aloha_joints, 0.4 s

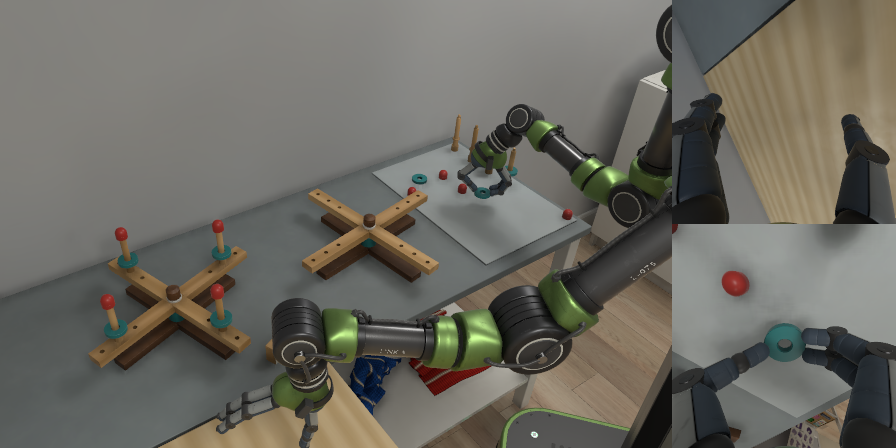R joints 41 -6 107 30 -75 130, 414 -434 51, 1 0 -100, -99 -14 -1, 31, tips 0 -23 128, 12 25 131, -12 25 131. L joints 23 34 68 0 -110 0, 673 472 135, 49 20 -85, -78 -33 -53, 126, tips 0 75 145, 12 -74 147, -12 -74 147. Torso joints 657. Base. Camera 398 1017 1033, 22 -76 -62, -96 -29 1
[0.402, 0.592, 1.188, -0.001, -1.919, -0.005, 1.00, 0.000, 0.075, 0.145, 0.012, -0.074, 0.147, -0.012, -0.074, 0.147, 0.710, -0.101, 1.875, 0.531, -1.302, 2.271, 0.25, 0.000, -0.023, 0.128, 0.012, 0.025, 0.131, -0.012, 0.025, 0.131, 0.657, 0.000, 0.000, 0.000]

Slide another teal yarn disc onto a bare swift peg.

[0.401, 0.592, 1.188, -0.001, -1.919, -0.004, 1.00, 0.000, 0.075, 0.145, 0.012, -0.074, 0.147, -0.012, -0.074, 0.147, 0.853, 0.170, 1.807, 0.574, -1.548, 2.261, 0.13, 0.000, -0.002, 0.115, 0.012, 0.007, 0.122, -0.012, 0.007, 0.122, 0.657, 0.000, 0.000, 0.000]
